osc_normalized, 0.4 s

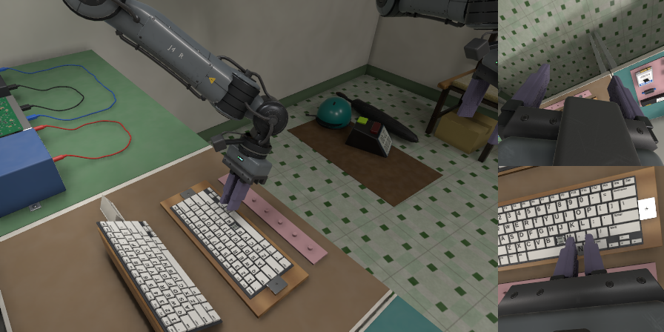R 169 -350 38, 0 -47 -88, -100 0 0, 15. L 462 9 248, 1 -10 -100, 77 -63 7, 94. Base. Camera 595 -657 569, -59 50 -63, 63 77 2

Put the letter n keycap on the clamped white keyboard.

[0.202, -0.112, -0.060, -0.209, 0.008, 0.006, 0.76, 0.000, 0.000, 0.000, 0.000, 0.000, 0.000, -1.00, 0.000, 0.000, 0.000]
